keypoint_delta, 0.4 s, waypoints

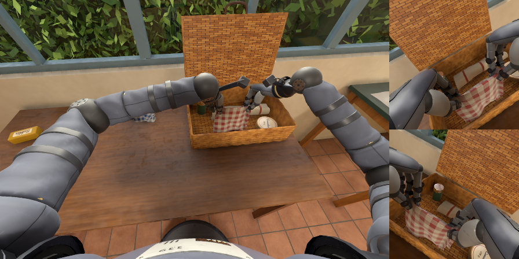R 216 425 448, -28 96 -7, -25 0 97, 0, tips 14 38 124, 21 51 126, 4 53 125, -12 46 121, -27 69 109. L 103 425 435, 30 96 -1, -2 0 -100, 0, tips 14 -37 125, 21 -51 126, 4 -54 125, -12 -47 121, -27 -49 109. Base. Head 0 52. Camera 653, 0 79 62, 100 0 0

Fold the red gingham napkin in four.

R500539500500500500500500500t503518494i499487495m500496498l500500500 L500539499500500505500500496t502488497i499508497m500502499r500500500l500500500 B500500500
